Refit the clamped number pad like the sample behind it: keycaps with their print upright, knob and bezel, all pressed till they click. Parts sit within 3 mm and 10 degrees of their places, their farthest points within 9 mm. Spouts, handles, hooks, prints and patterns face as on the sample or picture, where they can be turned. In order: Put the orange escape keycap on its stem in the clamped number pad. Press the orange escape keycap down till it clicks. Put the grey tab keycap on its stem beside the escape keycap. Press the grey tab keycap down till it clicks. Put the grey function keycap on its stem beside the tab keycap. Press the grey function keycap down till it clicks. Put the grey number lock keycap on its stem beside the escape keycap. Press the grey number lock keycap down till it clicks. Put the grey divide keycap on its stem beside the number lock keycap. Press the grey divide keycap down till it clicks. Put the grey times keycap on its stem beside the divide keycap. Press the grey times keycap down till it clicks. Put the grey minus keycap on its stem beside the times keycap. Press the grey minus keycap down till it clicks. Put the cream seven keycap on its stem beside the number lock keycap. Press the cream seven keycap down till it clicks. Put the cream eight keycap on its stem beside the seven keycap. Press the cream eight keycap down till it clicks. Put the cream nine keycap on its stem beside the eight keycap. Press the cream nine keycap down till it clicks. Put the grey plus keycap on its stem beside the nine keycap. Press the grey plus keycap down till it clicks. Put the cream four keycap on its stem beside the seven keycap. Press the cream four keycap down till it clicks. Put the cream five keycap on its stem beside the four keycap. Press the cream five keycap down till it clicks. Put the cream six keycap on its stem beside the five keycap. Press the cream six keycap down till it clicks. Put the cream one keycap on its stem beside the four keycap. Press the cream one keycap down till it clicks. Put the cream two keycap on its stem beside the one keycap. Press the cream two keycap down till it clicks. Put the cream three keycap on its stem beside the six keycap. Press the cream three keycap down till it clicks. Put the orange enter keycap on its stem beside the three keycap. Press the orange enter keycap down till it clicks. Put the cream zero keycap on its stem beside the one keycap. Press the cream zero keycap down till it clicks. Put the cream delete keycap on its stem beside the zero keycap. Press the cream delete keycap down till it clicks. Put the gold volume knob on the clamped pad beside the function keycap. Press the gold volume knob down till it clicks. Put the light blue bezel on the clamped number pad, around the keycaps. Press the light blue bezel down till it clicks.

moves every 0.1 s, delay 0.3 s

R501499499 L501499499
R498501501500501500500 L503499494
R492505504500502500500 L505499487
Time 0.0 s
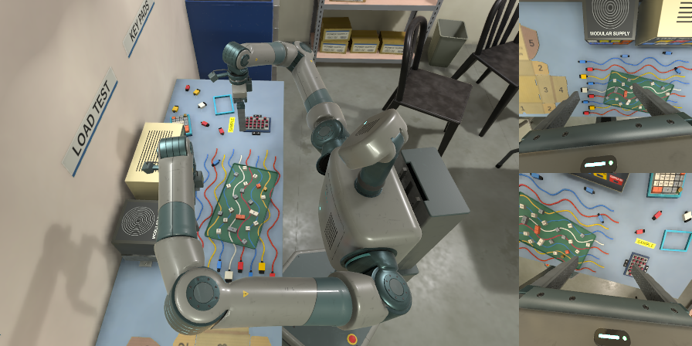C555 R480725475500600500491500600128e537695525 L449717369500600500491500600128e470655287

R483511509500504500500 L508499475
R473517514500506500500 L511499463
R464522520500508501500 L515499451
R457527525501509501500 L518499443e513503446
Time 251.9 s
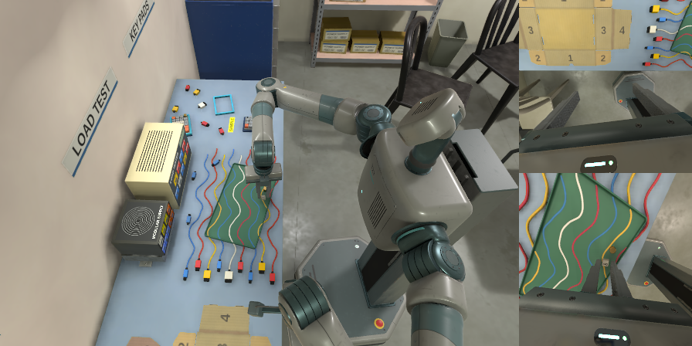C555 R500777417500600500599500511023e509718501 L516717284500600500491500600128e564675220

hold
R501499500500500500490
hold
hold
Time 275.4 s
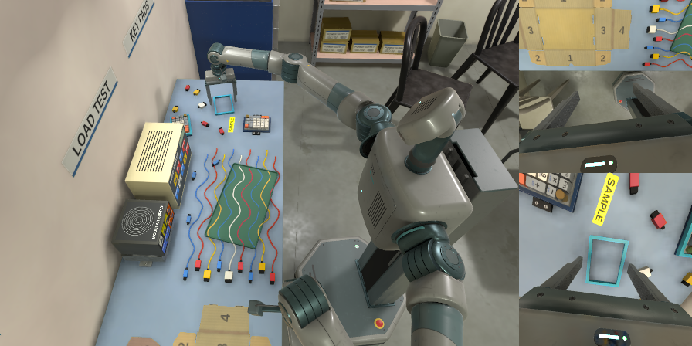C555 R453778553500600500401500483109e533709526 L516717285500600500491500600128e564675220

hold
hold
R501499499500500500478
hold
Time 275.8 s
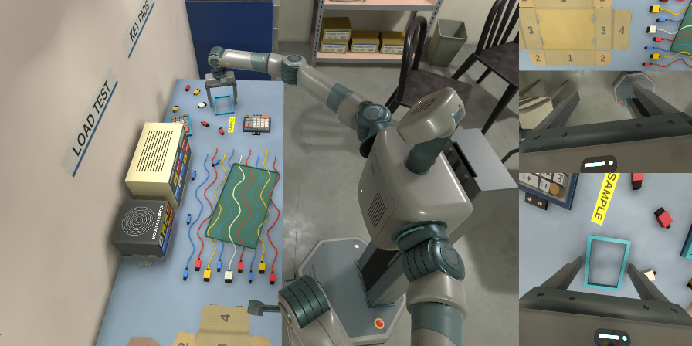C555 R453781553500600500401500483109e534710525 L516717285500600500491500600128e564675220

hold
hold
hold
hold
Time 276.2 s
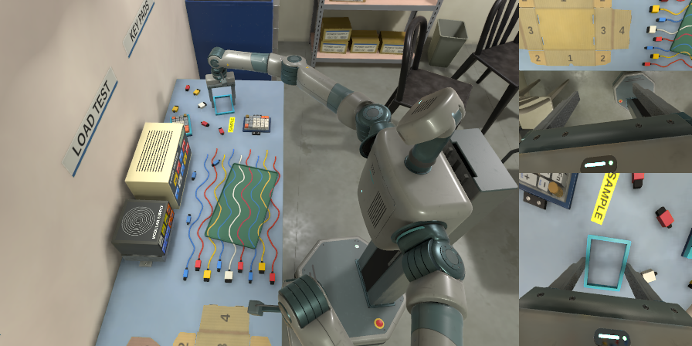C555 R453782553500600500401500483092e533710525 L516717285500600500491500600128e564675220

R501491499500497500500
R503482498500492500500
R509470493500486500500
R518464485500481500500
R531468473500477500500
R542477463499476500500
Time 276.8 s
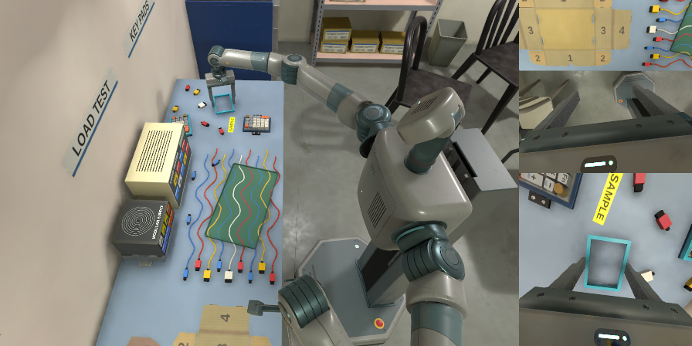C555 R453777553500600500403500476092e535708526 L516717285500600500491500600128e564675220

R551487457499475500500
R554494453499475499500
R555498452499475499500
R554499452498475499500
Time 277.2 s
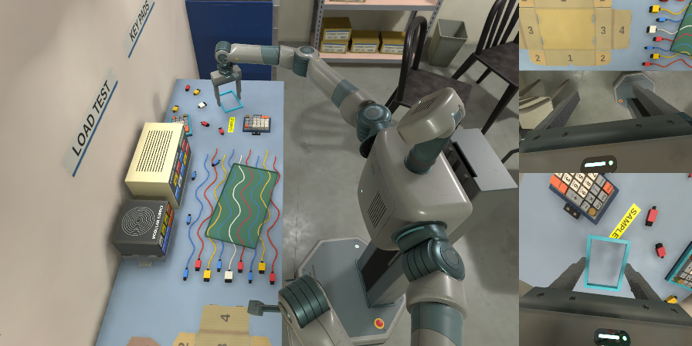C555 R465769543499600501413500451092e551705535 L516717285500600500491500600128e564675220

R552499454498475499500
R548499458498475499500
R539503466499475499500
R528506475499475499500
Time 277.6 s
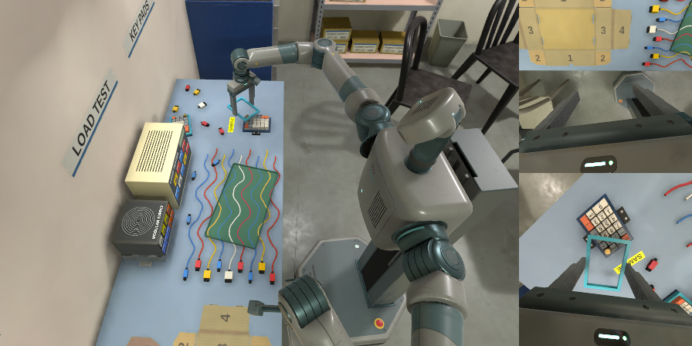C555 R481768530499600501428500430092e564702540 L516717285500600500491500600128e564675220

R516506485499472499500
R508504493499469500500
R503501498500466500500
R502499499500467500500
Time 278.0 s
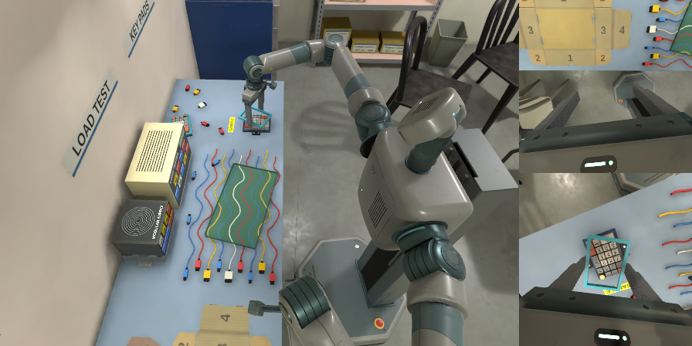C555 R493770519500600500455500410092e575698542 L516717285500600500491500600128e564675220

R501498499500477500500
R501499499500488500500
hold
R501499500
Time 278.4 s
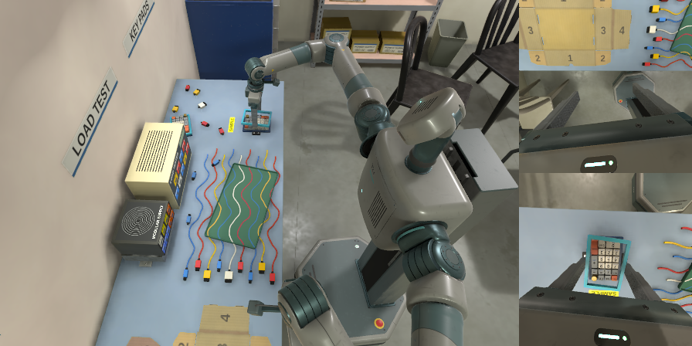C555 R494771518500600500488500401092e576698542 L516717285500600500491500600128e564675220

hold
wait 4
R501504500500499500500
R502509500
R502513500
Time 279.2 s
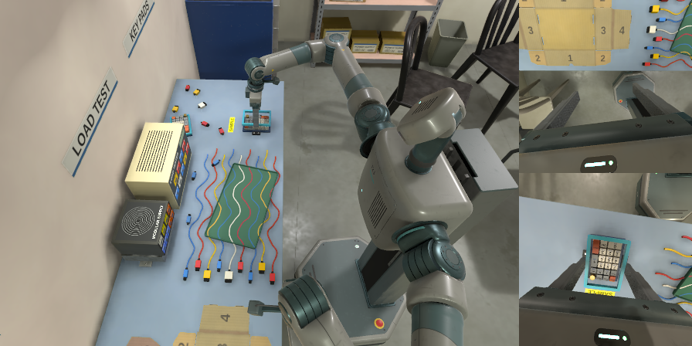C555 R494771518500600500494500400092e575698542 L516717285500600500491500600128e564675220

R501514500
R501514500
R501513500
R501510500500500501500
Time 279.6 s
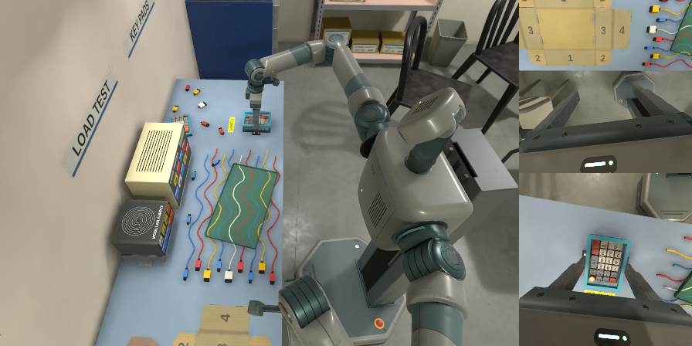C555 R494773518500600500495500400092e575698542 L516717285500600500491500600128e564675220

R501508499
hold
hold
hold
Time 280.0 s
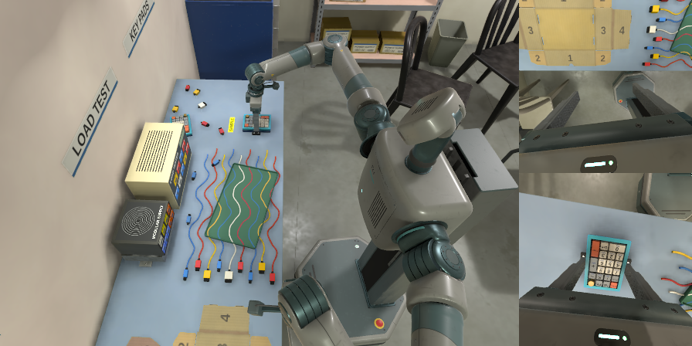C555 R494778519500600500495500400092e575699542 L516717285500600500491500600128e564675220

hold
R501499500500500500510
R501499500500500500506
hold
R501499499
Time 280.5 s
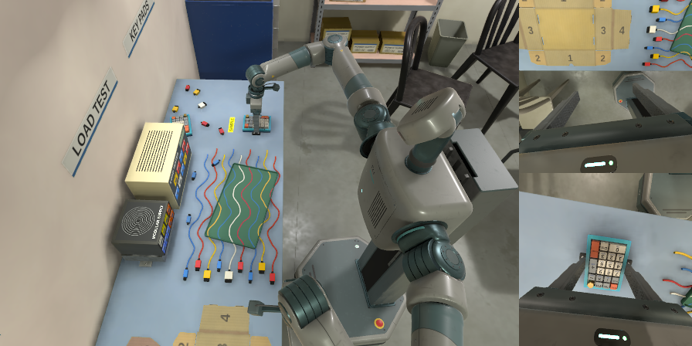C555 R494779519500600500495500400092e575699542 L516717285500600500491500600128e564675220

hold
hold
R501494499
R501490500
R500489500
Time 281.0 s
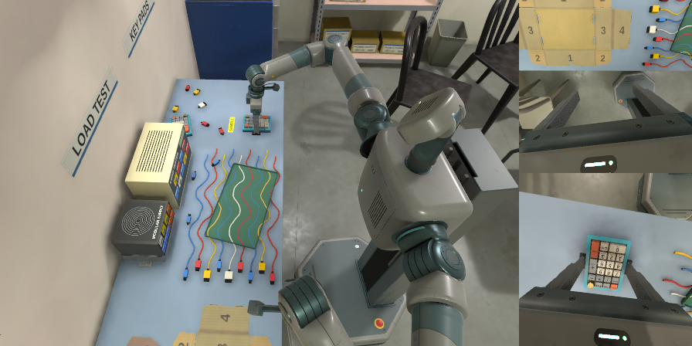C555 R494779519500600500495500400098e575699542 L516717285500600500491500600128e564675220

R500492500
R500495499
hold
hold
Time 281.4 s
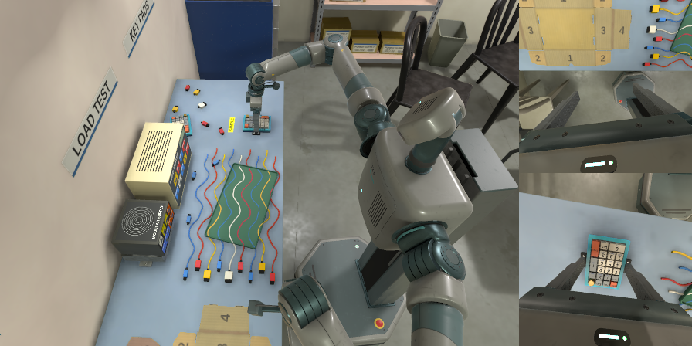C555 R494777519500600500495500400098e575698542 L516717285500600500491500600128e564675220

R501499500500500500480
hold
hold
hold
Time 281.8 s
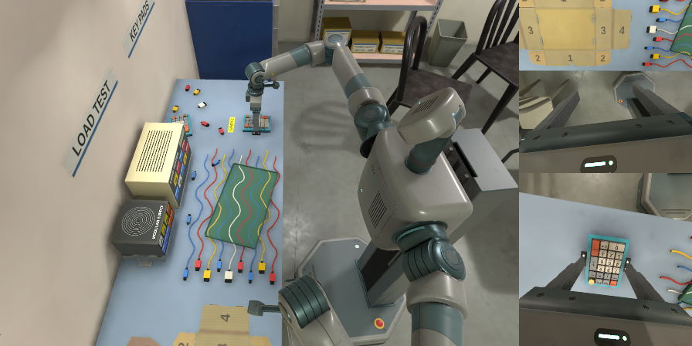C555 R494776519500600500495500400083e575698542 L516717285500600500491500600128e564675220

hold
R501502499
R501506499
hold
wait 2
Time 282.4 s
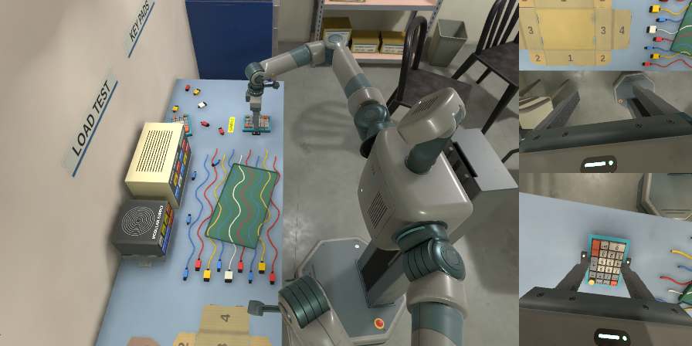C555 R494777519500600500495500400078e575699542 L516717285500600500491500600128e564675220

hold
R501514500
R501524500
R502526500
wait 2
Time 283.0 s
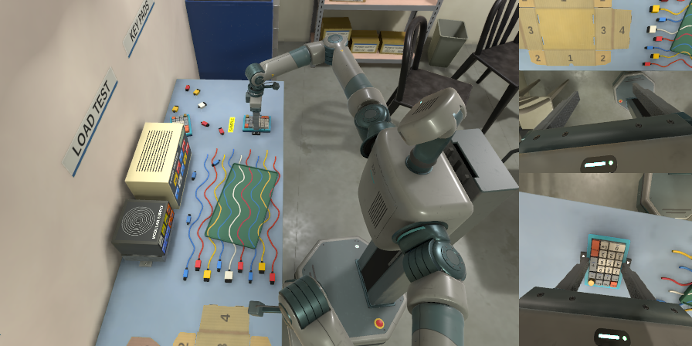C555 R494778519499600500495500400078e575699542 L517717284500600500491500600128e564675220

hold
hold
hold
R502511499
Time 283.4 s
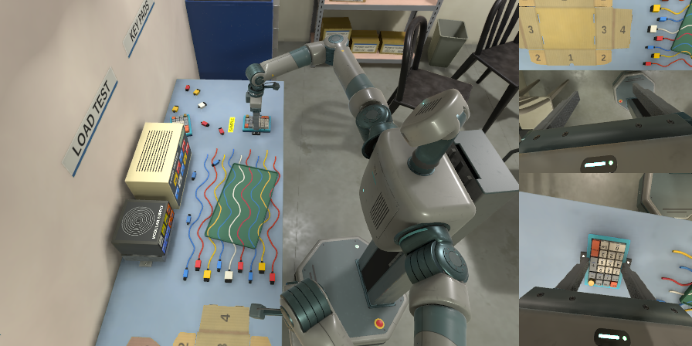C555 R494778519499600500495500400078e574699542 L517717284500600500491500600128e564675220

R502499499
R502490499
R502481499500500500540
R502467499500500501540
R502457499500500501540
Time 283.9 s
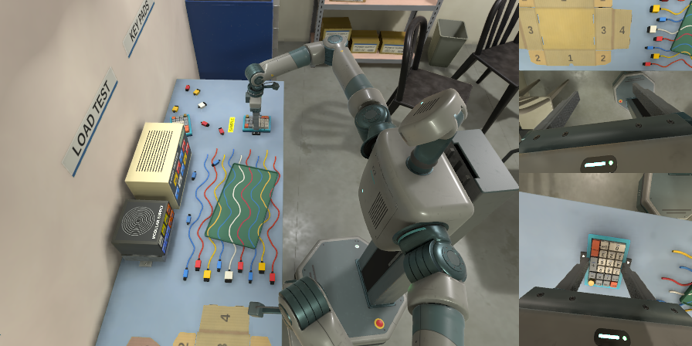C555 R494778519500600500495500400078e575699542 L516717285500600500491500600128e564675220

R502451499500500500517
R501450500
R500456500
R500466500
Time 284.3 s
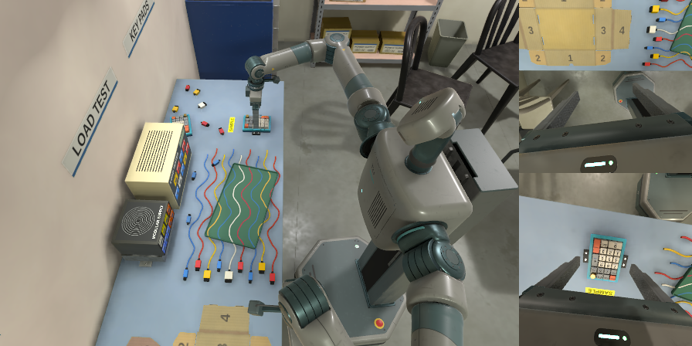C555 R494767519499600500495500400128e576698542 L516717285500600500491500600128e564675220

R501479499
hold
hold
hold
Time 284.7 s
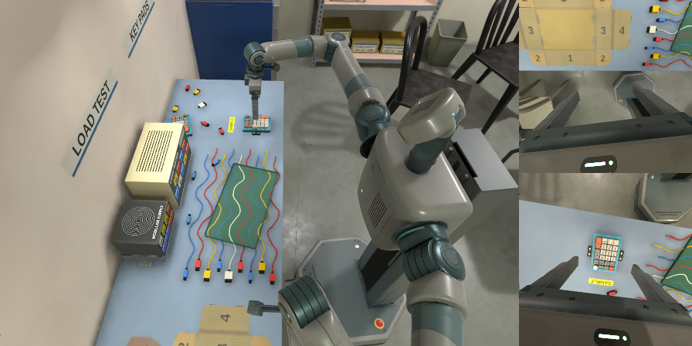C555 R494753519500600500495500400128e575697542 L516717285500600500491500600128e564675220

hold
hold
hold
hold
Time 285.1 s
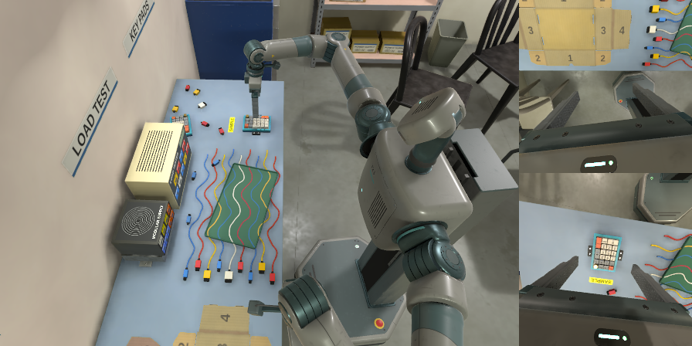C555 R494752519500600500495500400128e575697542 L516717285500600500491500600128e564675220

hold
hold
hold
hold
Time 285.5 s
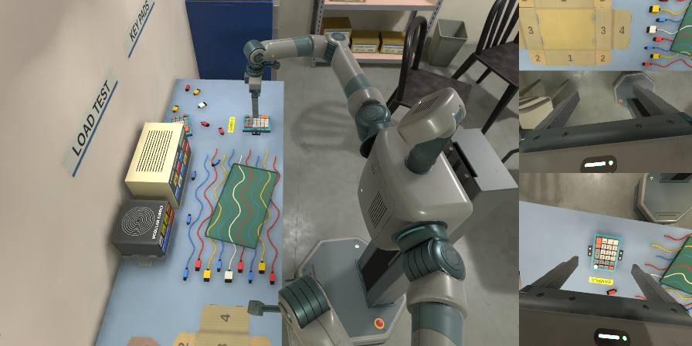C555 R494752519500600500495500400128e575697542 L516717285500600500491500600128e564675220

hold
hold
hold
hold
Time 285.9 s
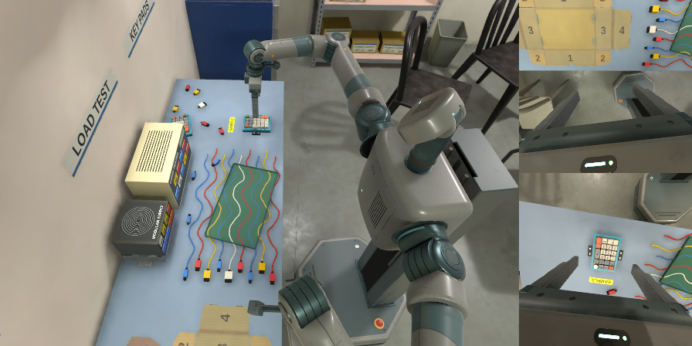C555 R494752519500600500495500400128e575697542 L516717285500600500491500600128e564675220

done
